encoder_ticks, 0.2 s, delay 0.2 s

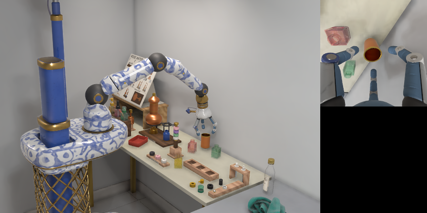R joints 19 58 12 72 -11 41 -6, 664 -124 104, 17 0 -99, 99 0 17, 78, tips 0 -47 146, 41 23 146, -40 23 146. Torso joints 495. Base. Camera -832 -1779 996, 55 77 -32, 82 -58 1
2267,2708,2180,2871,1919,2518,1983,78,0,-47,146,41,23,146,-40,23,146,495,0,0,2048

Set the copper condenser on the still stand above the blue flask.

2271,2715,2180,2864,1919,2513,1977,78,0,-47,146,41,24,146,-41,23,146,495,0,0,2048
